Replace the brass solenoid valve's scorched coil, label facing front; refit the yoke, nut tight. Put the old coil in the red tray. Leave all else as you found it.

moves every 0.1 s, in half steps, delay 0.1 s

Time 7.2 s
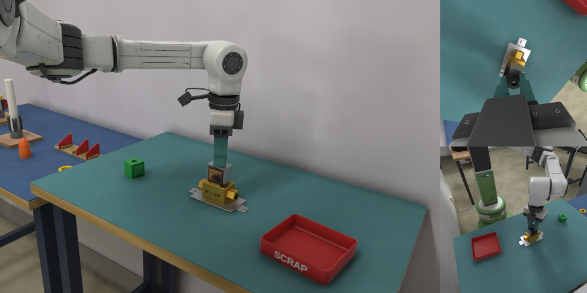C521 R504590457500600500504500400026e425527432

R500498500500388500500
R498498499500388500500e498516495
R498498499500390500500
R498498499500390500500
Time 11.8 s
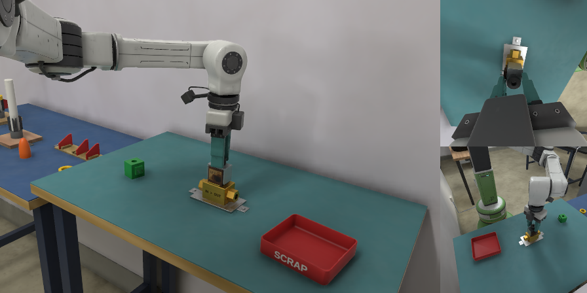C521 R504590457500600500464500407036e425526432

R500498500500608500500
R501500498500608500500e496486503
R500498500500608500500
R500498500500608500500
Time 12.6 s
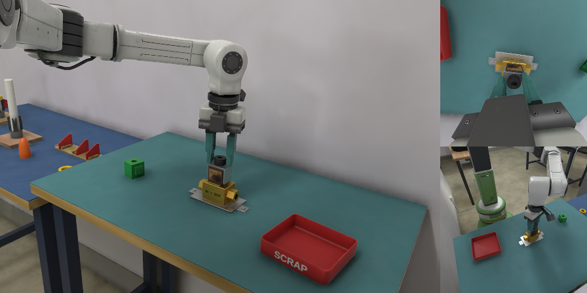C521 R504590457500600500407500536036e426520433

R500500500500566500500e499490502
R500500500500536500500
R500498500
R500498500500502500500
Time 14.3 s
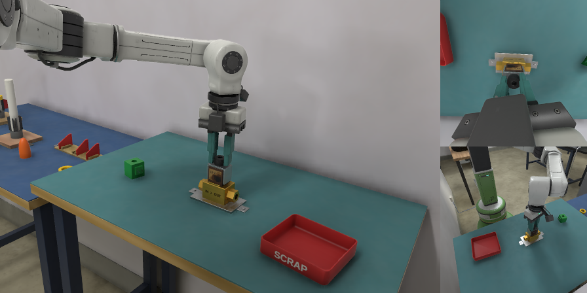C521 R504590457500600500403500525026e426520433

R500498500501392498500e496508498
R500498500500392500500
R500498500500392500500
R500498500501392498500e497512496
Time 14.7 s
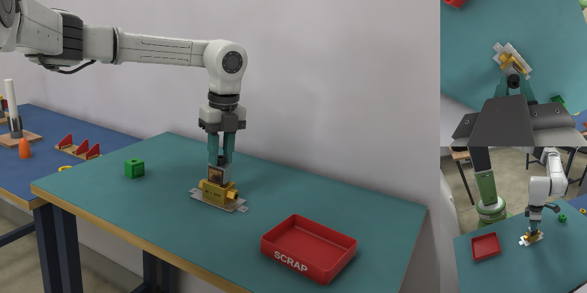C521 R504590457500600500413500450026e426522433

R500498500500392500500
R500498500500392500500
R500498500500392500500e497512496
R498498499500392500500
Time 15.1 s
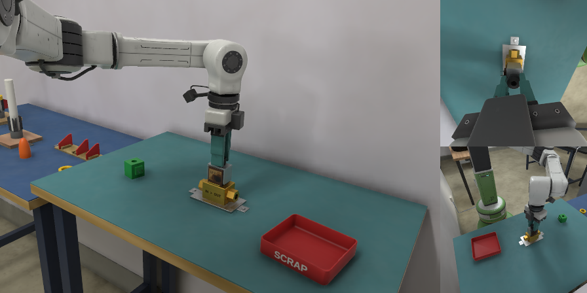C521 R504590457500600500474500404026e425525432

R498496499502394501500
R498496499502394501500e500514496
R500496500500392500500
R498496499500392500500e502512496
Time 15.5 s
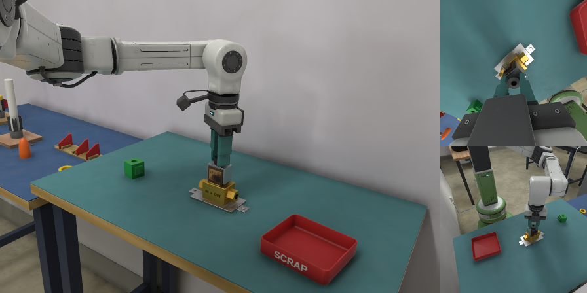C521 R504590457500600500548500413026e425529431

R498496499500392500500
R498496499500392500500
R499496497500392500500e503516495
R501496498500392500500
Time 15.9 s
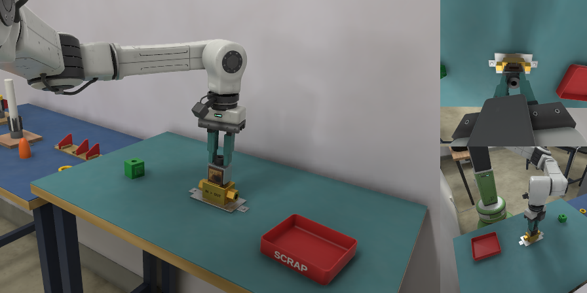C521 R504590457500600500596500472026e425532430

R501496498500392500500
R500494500500392500500e505518494
R498494499500392500500
R498494499500392500500
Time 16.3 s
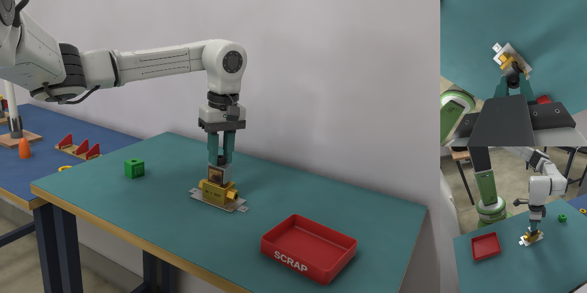C521 R504590457500600500588500548026e426537428

R501494498500392500500e506518492
R501494498500396500500
R501494498500412500500
R500494500500434500500
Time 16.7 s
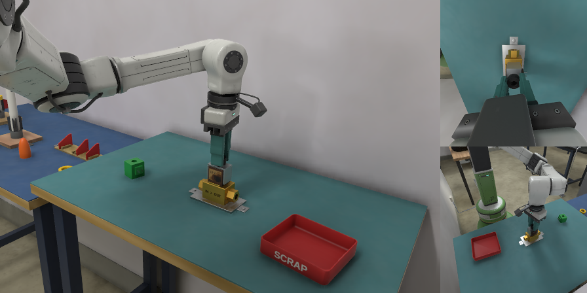C521 R504590457500600500529500596026e427541426

R500494500498462499500
Re499496502
hold
hold
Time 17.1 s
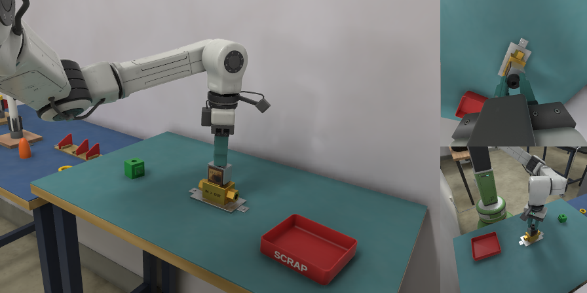C521 R504590457500600500498500600026e428543425

R500498500500500500500
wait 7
R500500500500500500510
R500500500500500500509
hold
hold
hold
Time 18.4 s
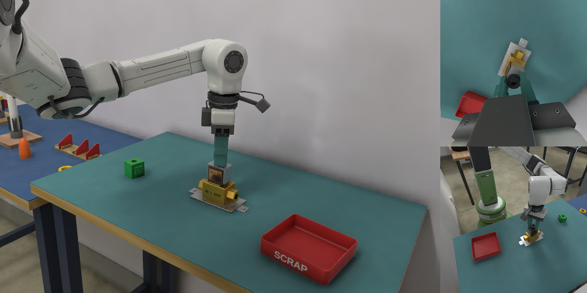C521 R504590457500600500498500600033e428543425

R501498498500516500500
R499494497500538500500
R498494499500566500500
R500498500500590500500e493478510
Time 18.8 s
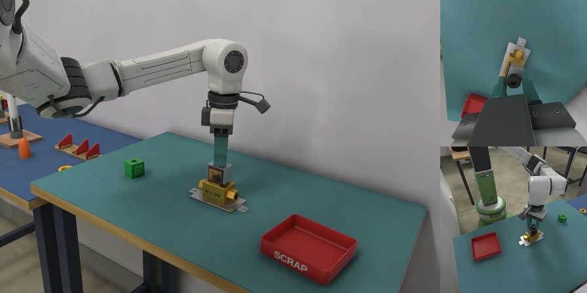C521 R504589457500600500511500599035e428542426

R500500500500602500500
R500498500500606500500e495474511
R500498500500608500500
R500500500499608502500
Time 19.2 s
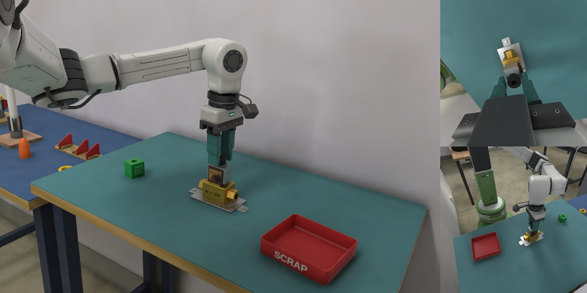C521 R504589457500600501572499569035e426538428

R500500500499608502500e497476510
R501500498500608500500
R498500499500608500500
R498500499500608500500e496478507
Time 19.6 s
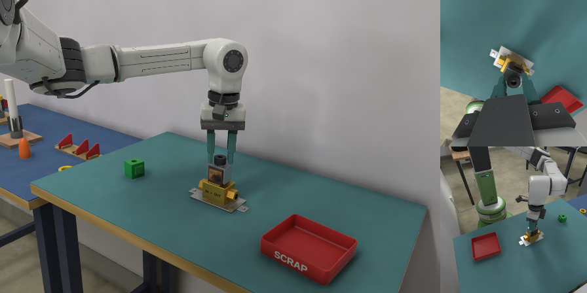C521 R504589457500600500600500498035e426533430

R500498500500608500500
R500498500500606500500
R500500500500606500500e501482507
R500500500500608500500
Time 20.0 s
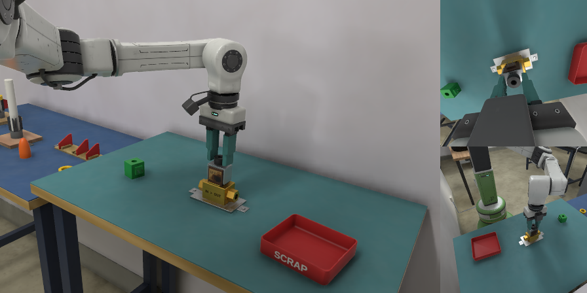C521 R504589457500600500570500429035e425529431

R500500500500608500500
R501500498499608502500e500480504
R501500498500608500500
R500500500500608500500
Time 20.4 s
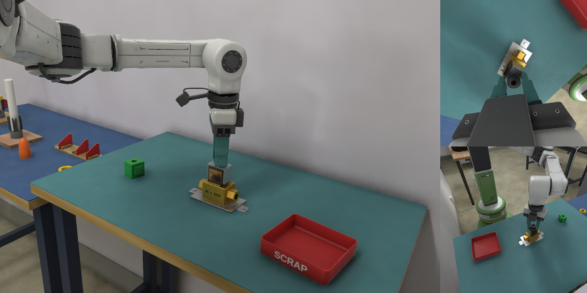C521 R504590457500600500499500400035e425526432

R498500499500608500500
R500498500500608500500e500484504
R500500500500608500500
R500498500500608500500
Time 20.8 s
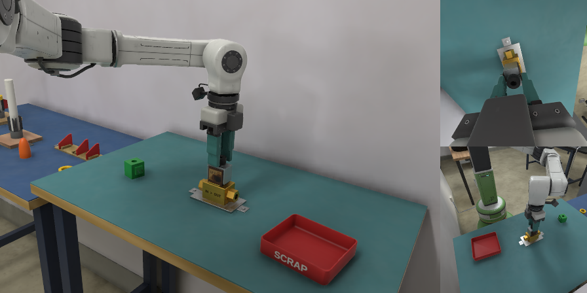C521 R504590457500600500429500429035e425523433

R500500500500606500500e501486503
R500500500500606500500
R501500498500608500500
R499500497500608500500e501490503
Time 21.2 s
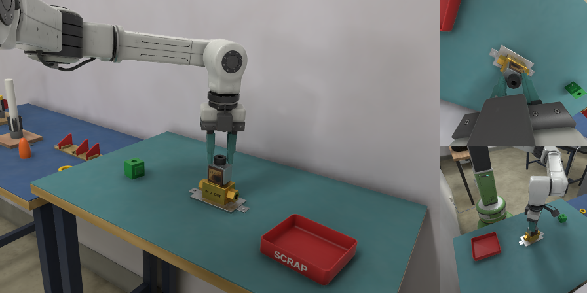C521 R504590457500600500400500499035e425520433

R500498500500596500500
R500498500500576500500
R500500500500548500500
R500500500500522500500
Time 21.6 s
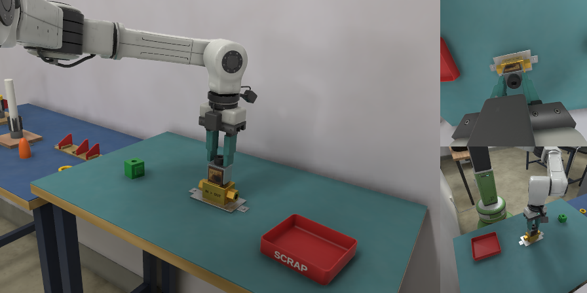C521 R504590457500600500422500562035e426519434

hold
R500500500500500500483
hold
hold
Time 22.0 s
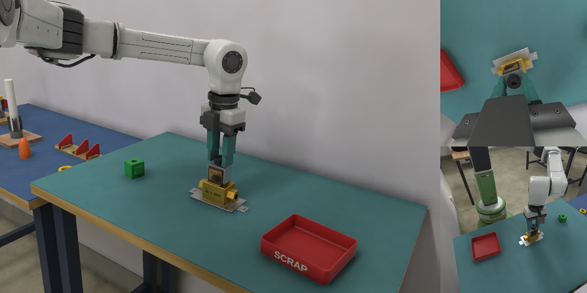C521 R504590457500600500428500570035e426519434

hold
hold
hold
hold
R499498497500484500500
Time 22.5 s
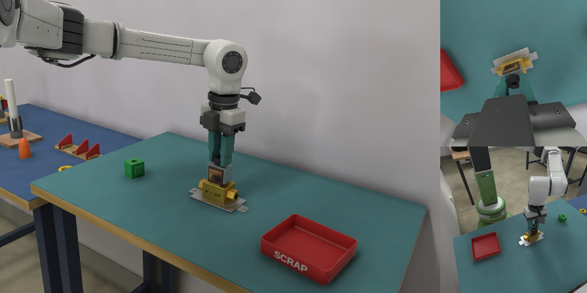C521 R504590457500600500428500570026e426519434

R499498497500462500500e500500500
R499498497500434500500
R498498499500410500500e498504499
R498498499500396500500
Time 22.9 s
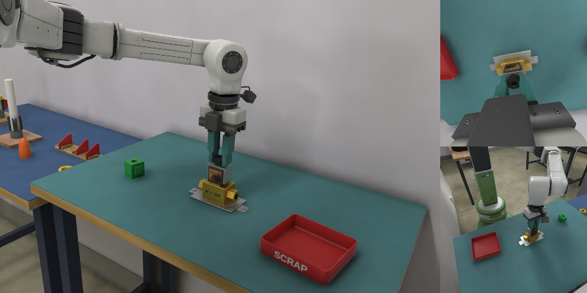C521 R504590457500600500413500549026e426519434

R501498498501392498500e496508498
R501498498501392498500
R501496498501392498500
R498496499501392498500e499512497
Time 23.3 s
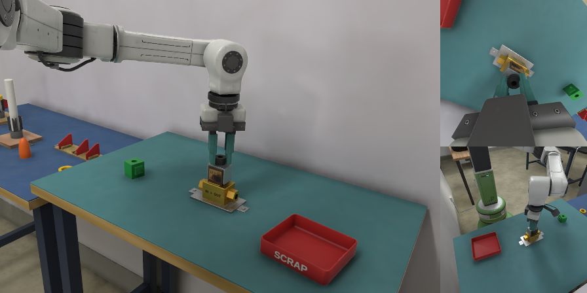C521 R504590457500600500403500476026e426521433

R500496500501392498500
R500496500501390498500e496506498
R501496498501390498500
R501496498500392500500
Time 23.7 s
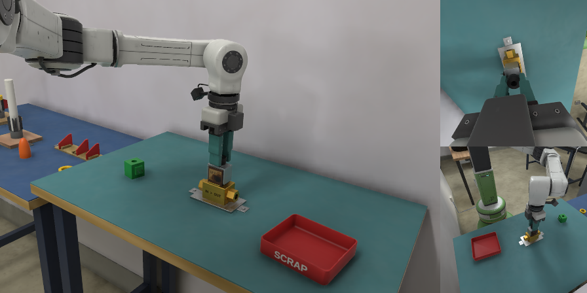C521 R504590457500600500448500414026e425524433

R501496498500394500500
R500496500501392498500e497512496
R500496500500392500500
R500494500500392500500
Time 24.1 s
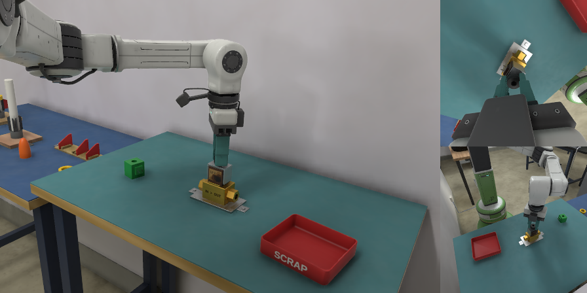C521 R504590457500600500524500403026e425527432

R500494500502392501500e500514496
R500494500500392500500
R500494500500392500500e500512496
R500494500502392501500
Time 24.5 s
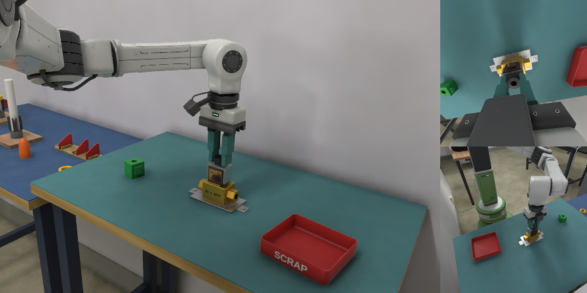C521 R504590457500600500585500448026e425531430

R500494500500392500500
R500494500500392500500e503516495
R500494500500392500500
R500494500500392500500
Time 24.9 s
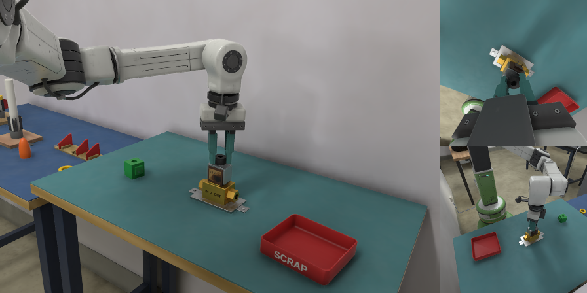C521 R504590457500600500595500532026e426535429

R500494500500392500500e505516494
R500492500500392500500
R500492500500394500500
R500492500500406500500
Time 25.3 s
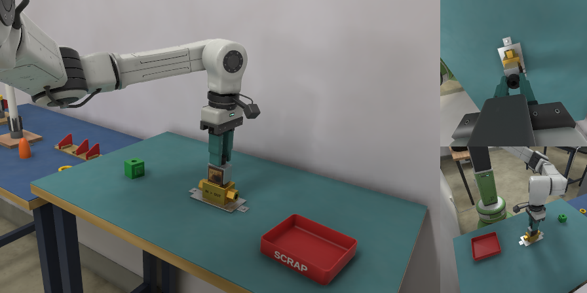C521 R504590457500600500553500585026e427539427

R500492500500424500500e505510496
R498492499500450500500
R498492499500478500500
hold
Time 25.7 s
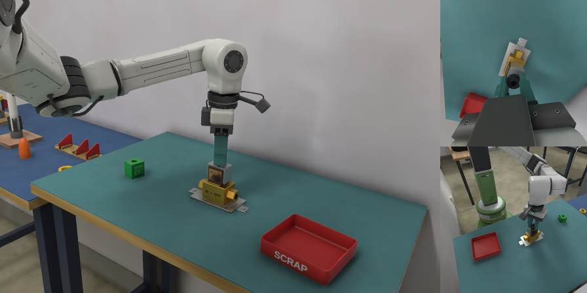C521 R504590457500600500501500600026e428542426

hold
R500498500
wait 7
R500500500500500500510
R500500500500500500509
hold
hold
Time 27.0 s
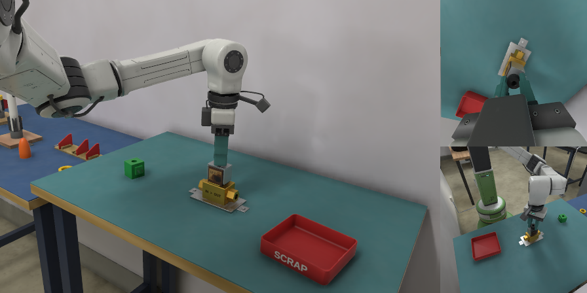C521 R504590457500600500499500600026e428542426

hold
hold
hold
R499496497500516500500
R499494497500540500500
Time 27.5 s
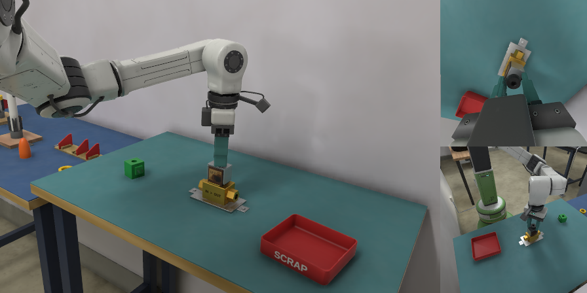C521 R504590457500600500499500600035e428542426

R500494500500570500500
R500496500500592500500e495476511
R500498500500604500500
R498500499500606500500e495474511
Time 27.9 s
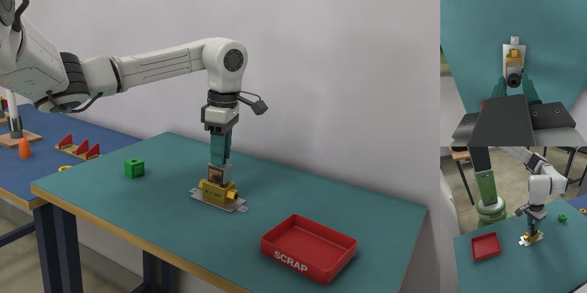C521 R504589457500600500543500590035e427540427

R500500500500608500500
R500500500500608500500
R500500500499608502500e500478509
R500500500500608500500
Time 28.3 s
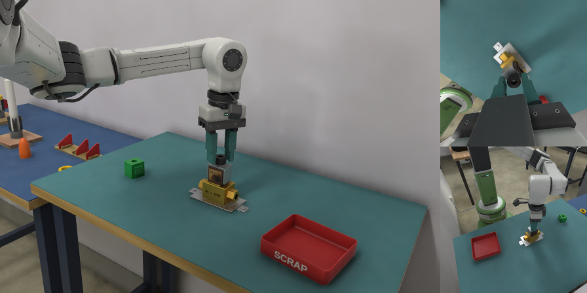C521 R504589457500600500597500525035e426534429

R500498500500608500500e495476509
R499500497500606500500
R500498500500606500500
R500500500500608500500e499480506
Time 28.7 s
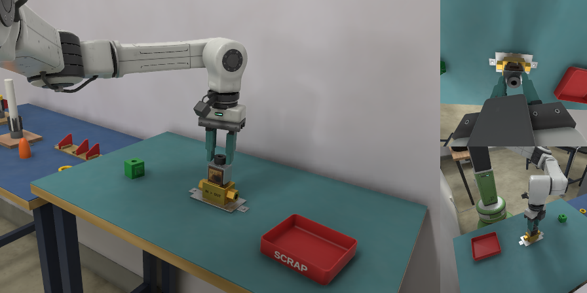C521 R504589457500600500591500459035e425530431

R500500500500608500500
R500500500500608500500
R500500500500608500500e500482504
R500498500500608500500
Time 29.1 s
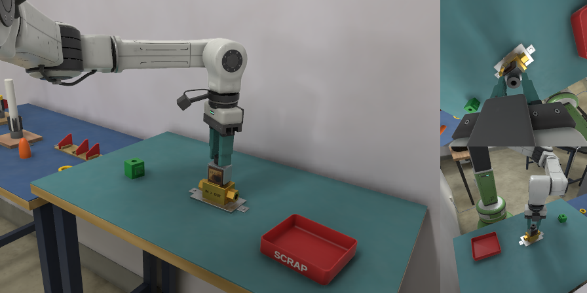C521 R504589457500600500536500407035e425527432

R500498500500608500500
R501500498500608500500e500484504
R500500500500606500500
R500500500500606500500
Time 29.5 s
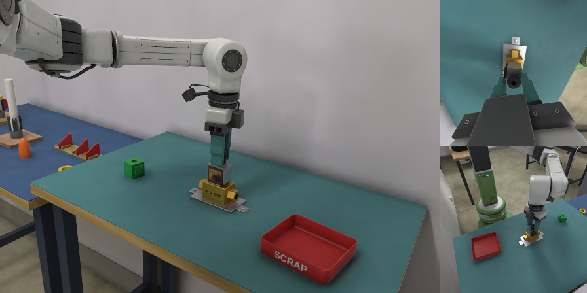C521 R504589457500600500459500409035e425524432

R500498500500608500500
R498498499500608500500e498484504
R498500499500608500500
R501500498500608500500
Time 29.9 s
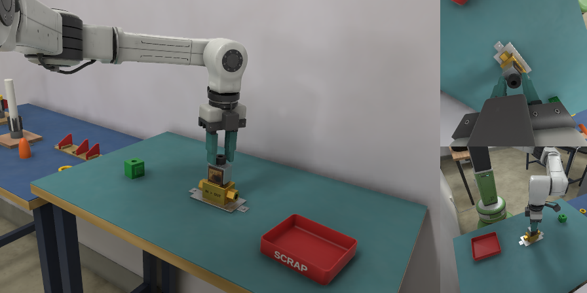C521 R504589457500600500407500463035e425521433

R501500498500608500500e499488502
R500500500500606500500
R500500500500594500500
R500500500500574500500
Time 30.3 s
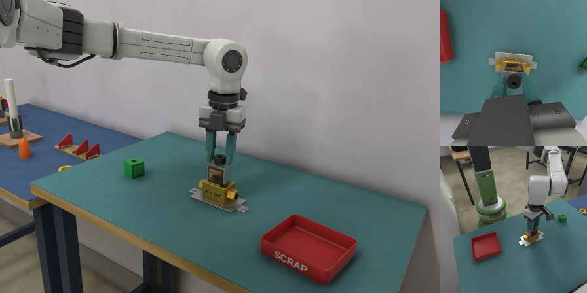C521 R504589457500600500408500539035e426519434

R500498500500546500500
hold
R500500500498504499500
R500500500500500500483
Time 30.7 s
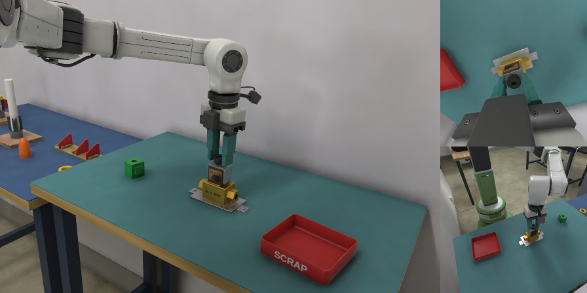C521 R504589457500600500428500570035e426519434

Re502494501
hold
hold
hold
